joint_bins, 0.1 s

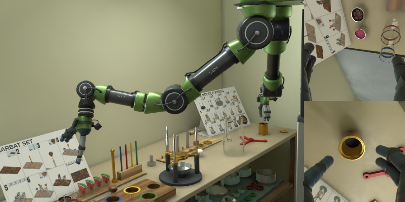R joints 77 28 62 16 -52 155, 246 -820 119, 1 -1 -100, -54 84 -1, 72, tips 0 -45 145, 12 44 147, -12 44 147. L joints 20 45 57 -27 -101 -46, 728 504 276, 47 14 -87, -80 49 -35, 126, tips 0 75 145, 12 -74 147, -12 -74 147. Torso joints 752. Base. Camera -222 1636 744, 45 -87 -20, -89 -45 -5

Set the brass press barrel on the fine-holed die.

128 131 119 128 132 127 146 128 128 128 128 128 128 128 128 128 128 128 128 128 128 128 255 128 128 128 128 128 128 128 128 128 128 128 128 128
